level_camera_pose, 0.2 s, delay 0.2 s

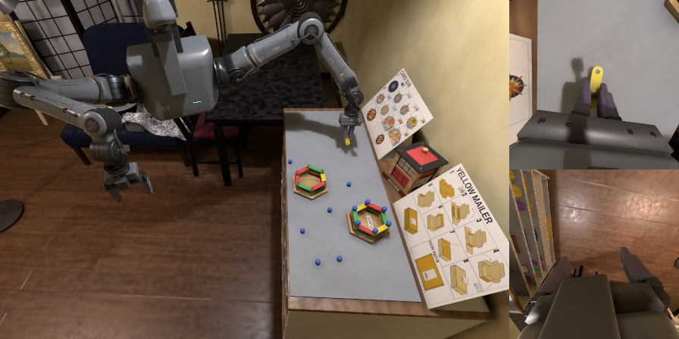R -441 733 556, 0 100 0, -96 0 -28, 94. L 417 918 1013, 0 98 -21, -100 1 5, 17. Base. Camera 1011, -3 75 66, 100 4 0
R390683389500600500404500472094 L604729503500598479400501505017 B500500500

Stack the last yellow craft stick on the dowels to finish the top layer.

L579727500499598480400500504000
